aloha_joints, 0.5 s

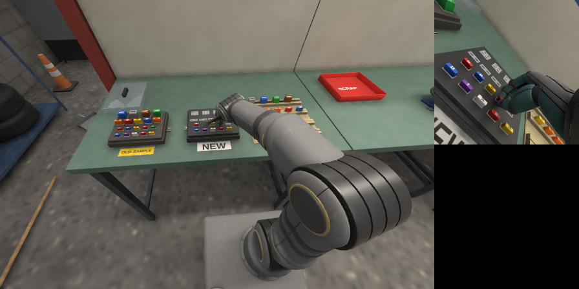R joints -2 -4 13 119 -19 23 26, 487 99 50, 13 0 -99, 99 6 13, 2, tips 13 33 104, 21 48 105, 5 47 106. Torso joints 403. Base. Camera 15 153 505, 62 -5 -78, -8 -100 0
[-0.031, -0.078, 0.220, 2.082, -0.333, 0.395, 0.452, 0.02, 0.013, 0.033, 0.104, 0.021, 0.048, 0.105, 0.005, 0.047, 0.106, 0.403, 0.000, 0.000, 0.000]

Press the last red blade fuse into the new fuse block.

[-0.040, -0.148, 0.120, 2.050, -0.144, 0.479, 0.207, 0.18, 0.013, 0.027, 0.103, 0.021, 0.053, 0.105, 0.005, 0.052, 0.105, 0.403, 0.000, 0.000, 0.000]
